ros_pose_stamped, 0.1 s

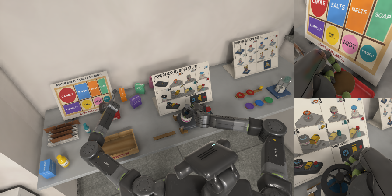R 563 19 128, 33 46 -83, 89 -45 11, 48, tips 16 3 124, 14 88 123, 6 45 63, -10 42 56, -22 42 51. L 608 567 80, 48 -6 -88, -13 -99 0, 29, tips 16 -17 107, 16 -77 108, 6 -45 65, -10 -42 59, -22 -41 53. Base. Camera -163 139 1053, 66 13 -74, 10 -99 -8
right_pose: {position: {x: 0.5628, y: 0.0195, z: 0.1280}, orientation: {x: -0.807, y: -0.513, z: -0.274, w: 0.109}}
right_gripper: {position: 0.0478}
right_thumb: {thumb_x: 0.0156, thumb_y: 0.0035, thumb_z: 0.1241}
right_index: {index_x: 0.0143, index_y: 0.0879, index_z: 0.1227}
right_middle: {middle_x: 0.0064, middle_y: 0.0447, middle_z: 0.0626}
right_ring: {ring_x: -0.0098, ring_y: 0.0421, ring_z: 0.0564}
right_little: {little_x: -0.0218, little_y: 0.0415, little_z: 0.0514}
left_pose: {position: {x: 0.6085, y: 0.5673, z: 0.0800}, orientation: {x: 0.967, y: -0.063, z: 0.248, w: 0.017}}
left_gripper: {position: 0.0289}
left_thumb: {thumb_x: 0.0158, thumb_y: -0.0169, thumb_z: 0.1073}
left_index: {index_x: 0.0159, index_y: -0.0771, index_z: 0.1079}
left_middle: {middle_x: 0.0064, middle_y: -0.0446, middle_z: 0.0655}
left_ring: {ring_x: -0.0104, ring_y: -0.0416, ring_z: 0.0586}
left_little: {little_x: -0.0218, little_y: -0.0413, little_z: 0.0528}
base: {forward: 0.0000, left: 0.0000, turn_left: 0.000}

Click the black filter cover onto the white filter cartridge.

right_pose: {position: {x: 0.5602, y: 0.0266, z: 0.1198}, orientation: {x: -0.806, y: -0.513, z: -0.274, w: 0.109}}
right_gripper: {position: 0.0324}
right_thumb: {thumb_x: 0.0167, thumb_y: 0.0266, thumb_z: 0.1226}
right_index: {index_x: 0.0171, index_y: 0.0672, index_z: 0.1202}
right_middle: {middle_x: 0.0064, middle_y: 0.0447, middle_z: 0.0625}
right_ring: {ring_x: -0.0100, ring_y: 0.0415, ring_z: 0.0566}
right_little: {little_x: -0.0214, little_y: 0.0415, little_z: 0.0514}
left_pose: {position: {x: 0.6058, y: 0.5665, z: 0.0632}, orientation: {x: 0.967, y: -0.063, z: 0.248, w: 0.016}}
left_gripper: {position: 0.0135}
left_thumb: {thumb_x: 0.0161, thumb_y: -0.0219, thumb_z: 0.1063}
left_index: {index_x: 0.0161, index_y: -0.0721, index_z: 0.1068}
left_middle: {middle_x: 0.0064, middle_y: -0.0447, middle_z: 0.0655}
left_ring: {ring_x: -0.0106, ring_y: -0.0418, ring_z: 0.0584}
left_little: {little_x: -0.0210, little_y: -0.0404, little_z: 0.0535}
base: {forward: -0.0001, left: -0.0002, turn_left: 0.000}
